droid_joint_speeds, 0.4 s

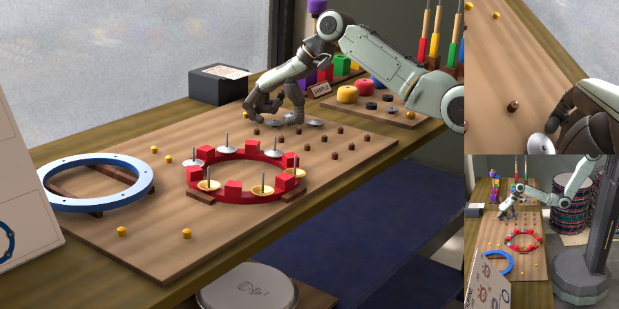R joints 8 16 97 19 -81 -29, 655 4 794, 0 0 -100, 91 41 0, 29, tips 22 23 129, 22 89 130, 8 53 89, -13 48 80. Torso joints 595. Camera -97 1175 1320, 55 -74 -40, -80 -60 1

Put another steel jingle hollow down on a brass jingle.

[0.00, 0.00, 0.00, 0.00, 0.00, 0.00, 0.84, 0.000, 0.013, -0.001, 0.001, -0.018, 0.000, 0.000, 0.000, 0.000, 0.000, 0.000, 0.000, 0.000]
